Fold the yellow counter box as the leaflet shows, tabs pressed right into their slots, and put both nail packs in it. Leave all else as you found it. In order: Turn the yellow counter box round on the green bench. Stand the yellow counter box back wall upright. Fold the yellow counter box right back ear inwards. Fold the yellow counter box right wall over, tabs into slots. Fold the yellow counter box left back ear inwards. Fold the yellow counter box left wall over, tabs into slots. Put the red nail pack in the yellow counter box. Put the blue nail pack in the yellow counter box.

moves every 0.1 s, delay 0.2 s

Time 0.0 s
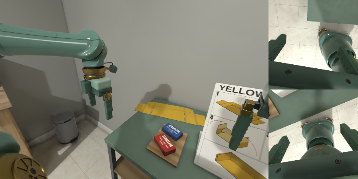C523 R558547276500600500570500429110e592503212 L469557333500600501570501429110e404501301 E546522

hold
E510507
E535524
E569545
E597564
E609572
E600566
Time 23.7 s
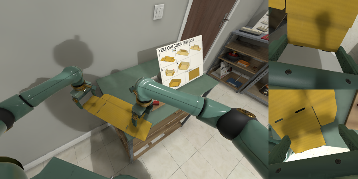C547 R509629316497600496563505578103e574574281 L433636348500600500448500414102e392583289 E516547

L521501498500507499500
L511501499500504499500
hold
hold
hold
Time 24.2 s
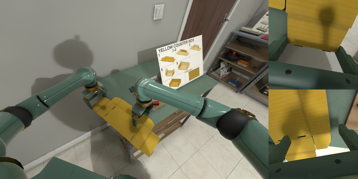C547 R509629316497600496563505578103e573574281 L444636347501600500437500422102e397585292 E516547

L500501500500500501510
L500500500
L500489499
L502478499
L512474498499500501500
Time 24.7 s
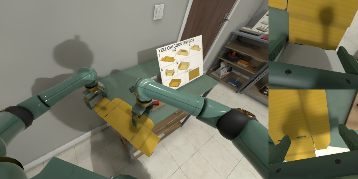C547 R509629316497600495563505578103e574574281 L444635347500600500437500422110e397585293 E516547

L525476496498500501495
L537486495498500501500
L543497494498500502491
L546503493497501502500e535508518
L546503494497501502490e537508516
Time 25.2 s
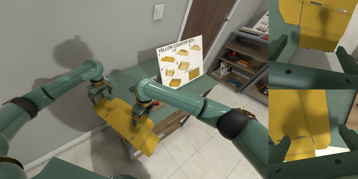C547 R509629316497600496563505578103e574574281 L459626345498600497437496422096e404582301 E516547

L541503494
L535502495498500501490
L526501496498500501500
L518500497498500502500
L509500498
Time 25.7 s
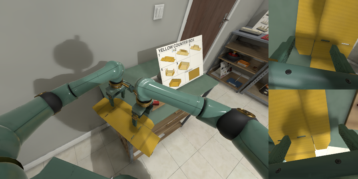C547 R509629316497600496563505578103e573574281 L479628343494600493437490423076e421584308 E516547

hold
hold
R498509500500500500493 L505507499500500499494
R496518502 L510514497
R497519501 L510516495
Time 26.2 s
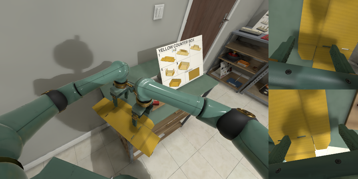C547 R509630317497600496563505578096e573575281 L482629342494599492437490423070e424584309 E516547

R498515500 L507512494
R499511498501499501500 L505508494
R499507498 L504505494
R496505494
R493505491
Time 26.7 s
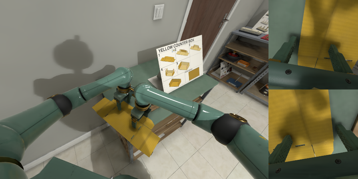C547 R508637317497600497562504578096e571579280 L485635340494599492437490423070e427588307 E516547

R494504491498500501500
hold
hold
hold
R498504497498500501500 L500500500
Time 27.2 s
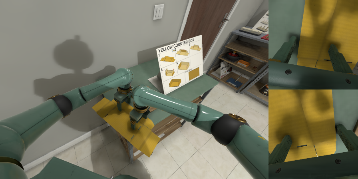C547 R507637316499600499562502578098e571579279 L486635339494599492437490423070e427588307 E516547

R499506498
R499509499499500500500
R499512499500500500500
hold
R499513499500500499493
hold
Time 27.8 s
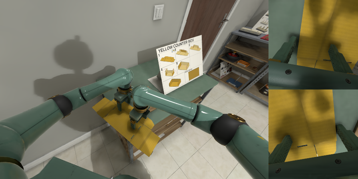C547 R507637316499600499562501578097e570579280 L486635340494599492437490423070e427588307 E516547

R500514499
R500513499501500499500
R500512499502500498500 L499501501
R500510499504500496506 L498501500
R500508499508500494500 L498500498
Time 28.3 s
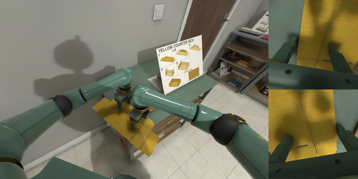C547 R506637316499600499562501578094e570579280 L486636340494599492437490423070e427588307 E516547

R500506499510500491500 L497500497
R500506499511500491500 L497499497
R500506499510500492500e493504499 L496498496
R500506499509500492500 L496496496
R500506499509500492500 L496495495
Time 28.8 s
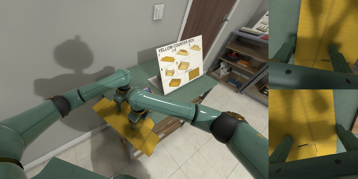C547 R506635316508599512562486578093e569577281 L484635338494600492437490423071e425588306 E516547

R500505499510500492500 L496494495
R501504499510500492500 L496493494
R501504499510501492500 L496492494
R501503499509501492500 L495492493e495497500
R501503499508501493500 L495493492e494498500
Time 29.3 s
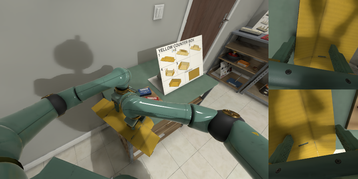C547 R506633315517596524559471575090e566576282 L483631336494600493438490423071e422586307 E516547

R502505500506501495500 L494494491e491498499
R502506500 L493495489500501499500
L490497487502501498500
L489499486503500498485
R502506500 L490501488502500498500
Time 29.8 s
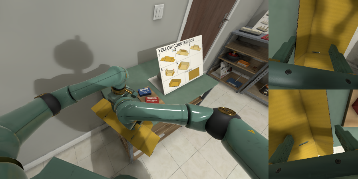C547 R505632314522593529558463573088e564574283 L479627331497600496437495423070e416585306 E516547

L492503490502500498481
R502505501 L494504493502500498500
L496503495502500499500
L498503499
L502503503
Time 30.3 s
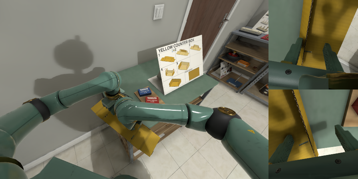C547 R505632314522593529558463573089e564574283 L476628327500600500437500422045e410587301 E516547

R502505500 L509506512
R502504501 L515509519
R502502501501500499500 L515509518
R502500501500500500500 L511507513500500500476
R502499501497500501500 L506504507
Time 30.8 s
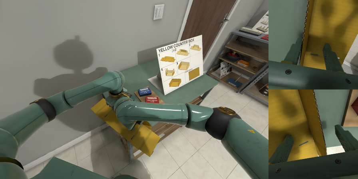C547 R505632314522593529558463573090e564574283 L481631333500600500437499422044e416588303 E516547

R502497501495500503500 L502502502500500499460
R502495501492500506500
R501495501491500508500 L500503499
R501497501494500505500 L500503499500500500500
R500499501498500502500
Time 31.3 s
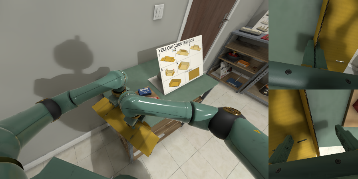C547 R506630315513598517561478577090e568574282 L482632335500600500437500422001e418589303 E516547

hold
hold
R500492499500503502490 L500502499
R501484499499507505476
R504478499499511508500 L500501499
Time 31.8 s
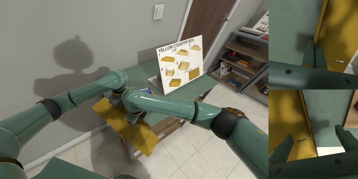C547 R506629315512598516562480576080e569573282 L482632335500600500437500422001e418589303 E516547

R509478498499514510474
R517485497498515511500 L500501500
R524493496498515511460 L501501500
R527502498498514511500e535513481 L502501501500499500500
R527508500498513511500 L503501502500498500500
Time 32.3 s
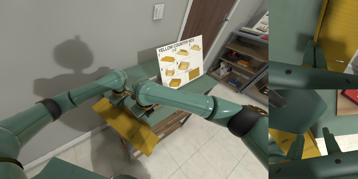C547 R513620314498599513581494558011e582571280 L482632335500600500437500422001e418589303 E516547

R520517501498513511500 L503501503500497500500
R512522502499513510500 L503501503500497500500e505504499
R506524503498513510500 L503501503
R504521503498514511500 L503501503501498500500
R502514496499514511500 L503501503501497500500
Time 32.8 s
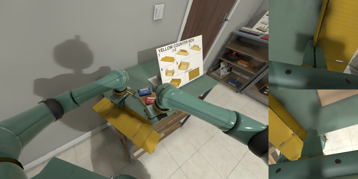C547 R522629315481597512592513537000e594581269 L484632337500600499440499420001e421589304 E516547

R500507489499513511500 L503501503501497500500
R495502486498513511500 L503501503501497500500
R490501487498513511500 L503501503
R485500492498513511500 L503501503500497500500
R483500498497513511500 L503501503500497500500
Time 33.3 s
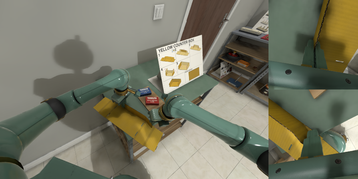C547 R521633310465592516593533513000e599589259 L485632338500600500444500417001e422589304 E516547

R481499506497513511500 L503501503501497500500
R482499512498513511500 L503501503501497500500
R486499517498513511500 L503501503501497500500
R491500521498513511500 L503501502501497500500
R496500521497513511500 L503501502500497500500
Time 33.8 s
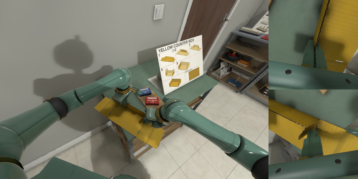C547 R512633314452585522585552488000e595594257 L487632340500600500447500415001e424589305 E516547

R499499519497513511500 L503501503500497500500
R503499515498513511500 L504501503
R504500511498512510500 L503501502501498500500
R504500508499508506500 L503501501501498500500
R503499505500502502500 L502501500500499500500
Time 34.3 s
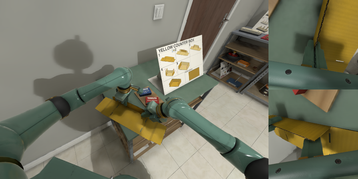C547 R512633323442575530568566467000e593598253 L488632341500600500452500413001e426589306 E516547

R502499503 L501501500500500500500
hold
hold
hold
R495499489
R491498477
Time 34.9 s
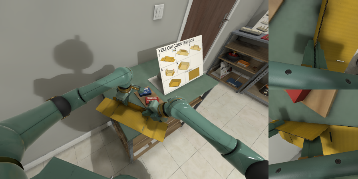C547 R513633324441574530566567466000e594598253 L489632342500600500454500411001e426589306 E516547

R493498467
R500497465
R517496468
R534495473
R545493477e537486468
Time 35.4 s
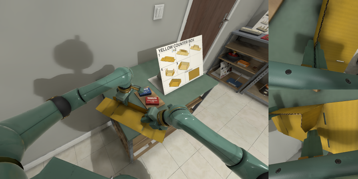C547 R513631309441574531566567466000e600599244 L489632341500600500453500412001e427589306 E516547

R549492480e537481467
R550492481 L500500499500500499500
R547493482 L500499500499500498500
R538497486500499502500 L499496500497500494500
R526503491501499504500 L498492501495500491500
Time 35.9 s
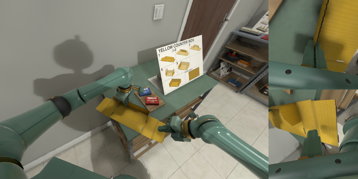C547 R538628298441574531566567466000e619589226 L489632341501600499453500412001e426589306 E516547

R508508499502500504500 L497490501495500489500
R493512504502500504500 L497491501495500490500
R481512510502500504500 L498495501497500494500
R475510513502500504500 L499499500499500497500
R472505515
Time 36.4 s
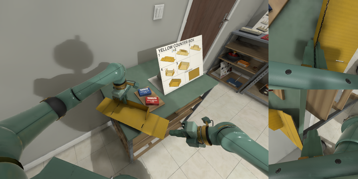C547 R542631298436569533562572468000e619589222 L488628342516598492453500412001e421588305 E516547

R472500514
R476496512 L501502499501500501500
R481494509 L501504499502500504500
R487494506499500498500 L502506499503500506500
R491494504499500497500 L503507499504500508500
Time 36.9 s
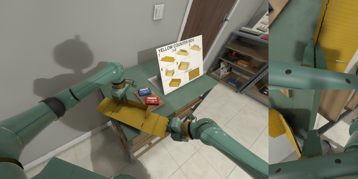C547 R527632305434567534560574469000e611596231 L488629342514599493453500412001e422588305 E516547

R493494504499500496500 L503508498504500508500
R494494503498500496500 L502508498504500508500
R492492504498500495500 L501506499503500505500
R489490505498500496500
R486488507
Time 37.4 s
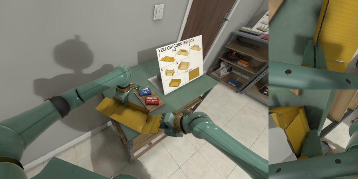C547 R524630307438572532564569467000e607596238 L489632341501600499453500412001e426588306 E516547

R486489507499500499534
R494495503
R502499499
R499495501500500499500 L501504498
R492493504498500496500
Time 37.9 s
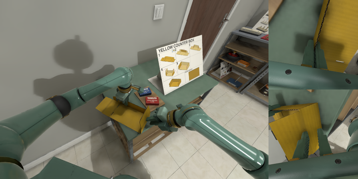C547 R519625310441575530566566466034e605595244 L488632342500600500453500412001e426588306 E516547

R487494506496500492500
R487499506494500488500
R490505505492500485500
R493509504491500483500
R497512502491500482500
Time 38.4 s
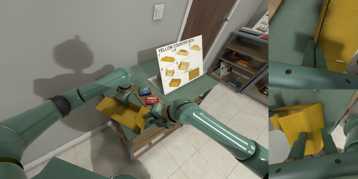C547 R515624312452584525575554461034e598591258 L488632342499600501453500412001e426588306 E516547

R501512500491500482500e478488525
R504511499491500483500
R505511498491500482500
R505511498491500482500
R505510498491500482500
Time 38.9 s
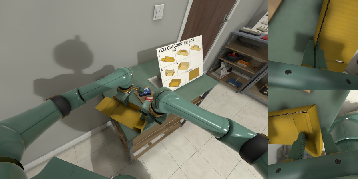C547 R514629312480598510587522455034e586584272 L488632342499600501453500412001e426588306 E516547

R505507499491500482500
R505505499492500483500
R505504498495500489500
R504504498497500495474
R504503498
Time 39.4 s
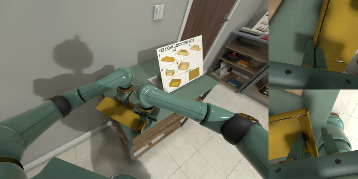C547 R516632311511599495588488455036e575575281 L489632342500600501453500412001e427588306 E516547

R503503498500500500481
R501504499503500506500 L497503502500500500500
R498506501506499511500
R498508501505499509500
R499509500
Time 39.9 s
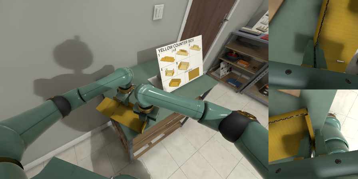C547 R516632312506600497589494454008e579578278 L489632341500600500453500412001e426588307 E516547

R499507499
R499504500499500500497
R499503500
hold
hold
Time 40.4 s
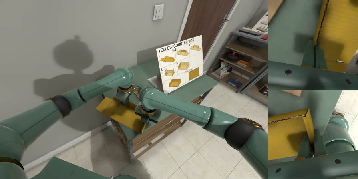C547 R516634312501600500589499454007e579580277 L489632341500600500453500412001e426588307 E516547

hold
R499500500500499501528 L498501501500500500529
R499496500 L498499501
R499485500500493501500 L498494501
R499474499500487500500e502489506 L500487499e499497502
R500474499500483500500 L500484499498497499500
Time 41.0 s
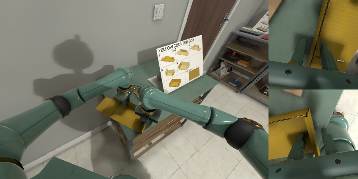C547 R515632311500600500591500458034e580578277 L488631341500600500453500412030e426588306 E516547

R500480500500481500500 L500483500496493499500
R500484502500480500500 L499483501494488498500
R499485503500480500500 L498484502492485498500
R498487506500480500500 L495486505491484498500
R497490511500481500500 L492489508491483497500
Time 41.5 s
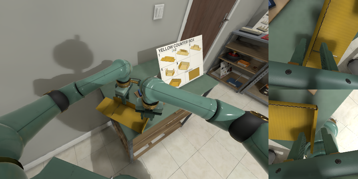C547 R515620312500600500600500495034e581573280 L488622342504599491470492405030e425582310 E516547

R497494514500481500500e489502502 L490494511491483497500
R497497515500480500500 L489497512491483497470
R496499515500480500500 L489499512491483497500
R497500515500481500500 L489500512492484498500
R497501515500481500500 L489501512492484498500
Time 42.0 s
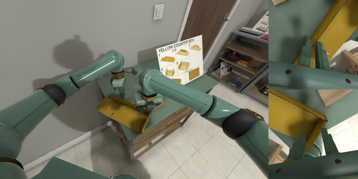C547 R513618320500600500595500531034e575573281 L482620348514596477500477403000e422578312 E516547

R497501515501480500500 L489501512491483497500
R497504514501480500500 L489504511491483497500
R497507512500480500500 L490507509492483497500
R498512508500481500500 L493511506492483498500e499507496
R498514504501481500500 L496514504492483498500
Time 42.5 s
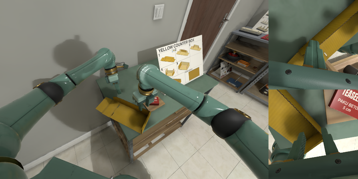C547 R512620327500600499580500560034e569575282 L477622353526591469525462411000e420576312 E516547

R500515501501480500500 L498516500492484498500
R500516500501480500500 L499516499492484497500
R500519500500482500500 L499515498491483497500
R500521499500485500466 L499513498491483497500
R500516499500491500500 L493509494492483497500
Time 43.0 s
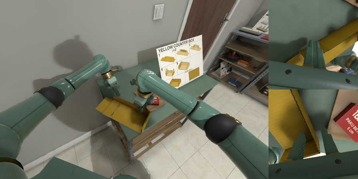C547 R512630328500600499551500586032e566580279 L476631354542584465550446432000e420581309 E516547

R500507499 L487504488492483497500
R500503500 L486501482491483498500
L491500479491484498500
L498500477493487498500
L505499477495491498500
